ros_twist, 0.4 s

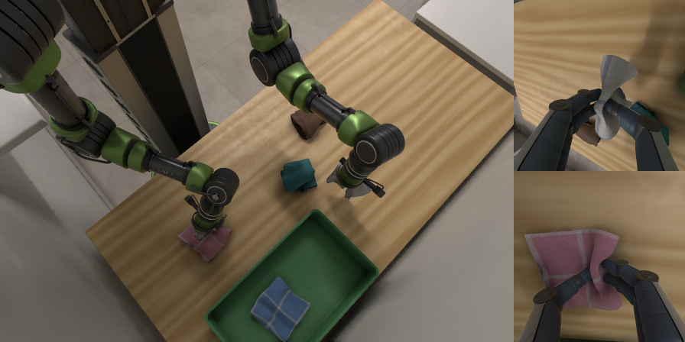R 326 -207 797, 0 -3 -100, -3 100 -3, 11, tips 0 -16 145, 12 12 147, -12 12 147. L 550 152 942, 6 43 -90, -12 -89 -43, 0, tips 0 11 144, 12 -3 146, -12 -3 147. Base. Camera 526 -238 1750, -21 25 -94, 75 66 1

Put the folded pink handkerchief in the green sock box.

right_twist: {linear: {x: 0.002, y: -0.010, z: 0.000}, angular: {x: -0.05, y: 0.00, z: 0.00}}
right_gripper: {position: 0.000}
right_thumb: {thumb_x: 0.000, thumb_y: 0.011, thumb_z: 0.000}
right_index: {index_x: 0.000, index_y: -0.015, index_z: 0.001}
right_middle: {middle_x: 0.000, middle_y: -0.013, middle_z: 0.001}
left_twist: {linear: {x: 0.000, y: 0.000, z: 0.000}, angular: {x: 0.00, y: 0.00, z: 0.00}}
left_gripper: {position: 0.000}
left_thumb: {thumb_x: 0.000, thumb_y: 0.000, thumb_z: 0.000}
left_index: {index_x: 0.000, index_y: 0.000, index_z: 0.000}
left_middle: {middle_x: 0.000, middle_y: 0.000, middle_z: 0.000}
cmd_vel: {linear: {x: 0.000, y: 0.000}, angular: {z: 0.000}}
